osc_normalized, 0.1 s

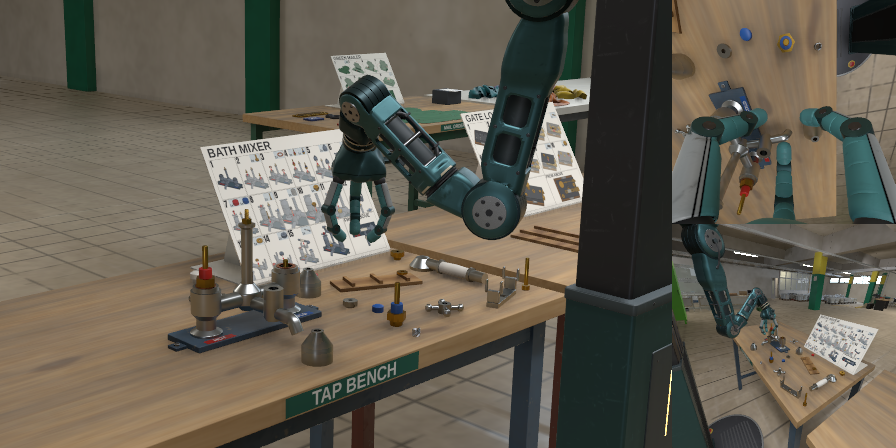R 374 79 1044, 1 2 -100, -75 66 0, 42, tips 0 -30 152, 25 15 152, -26 15 152. Base. Camera -799 1283 1465, 69 -68 -24, -70 -71 1

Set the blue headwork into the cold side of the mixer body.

[-0.026, -0.111, -0.093, -0.005, -0.001, -0.099, 0.43, 0.000, 0.000, 0.000, 0.000, 0.000, 0.000, 0.000, 0.000, 0.000, 0.000, 0.000, 0.000]
